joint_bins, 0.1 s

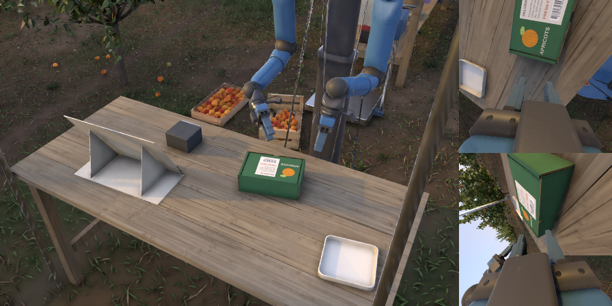R joints 2 -20 102 62 -54 18, 429 -69 129, 56 69 -45, -37 -27 -89, 40. L joints -10 -6 118 1 -91 -63, 459 146 170, 34 -8 -94, -90 -31 -31, 40. Torso joints 798. Base. Camera 1692 539 1120, -67 -43 -61, -52 86 -3

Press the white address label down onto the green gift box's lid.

done
